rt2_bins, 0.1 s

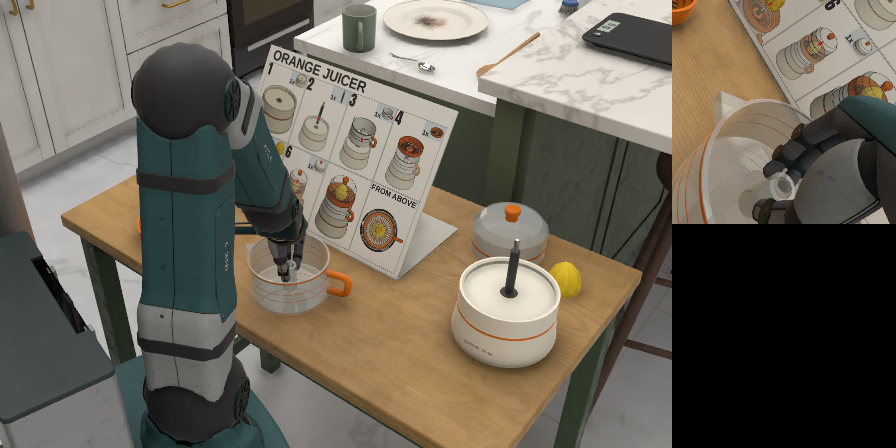R 355 284 46, 0 0 -100, 74 67 0, 16, tips 16 30 124, 24 62 125, 7 62 125. Base. Camera -156 -589 879, 46 66 -59, 82 -58 -1

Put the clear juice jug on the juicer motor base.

0 129 127 138 128 128 126 250 128 128 128 128 128 128 128 128 128 128 128 128
